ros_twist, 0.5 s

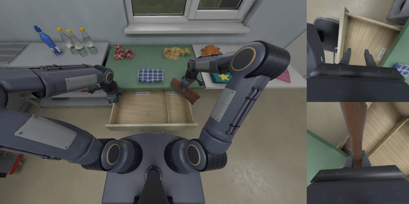R 501 -235 817, 0 0 -100, -68 73 0, 21. L 352 214 893, 0 0 -100, 99 17 0, 40. Base. Head 0 60. Camera 39 0 1432, 50 0 -87, 0 -100 0

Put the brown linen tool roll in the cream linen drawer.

right_twist: {linear: {x: -0.084, y: 0.025, z: -0.009}, angular: {x: 0.00, y: 0.00, z: -0.66}}
right_gripper: {position: 0.017}
left_twist: {linear: {x: 0.000, y: 0.000, z: 0.000}, angular: {x: 0.00, y: 0.00, z: 0.00}}
left_gripper: {position: 0.040}
cmd_vel: {linear: {x: 0.000, y: 0.000}, angular: {z: 0.000}}
head: {pan: 0.00, tilt: 0.00}
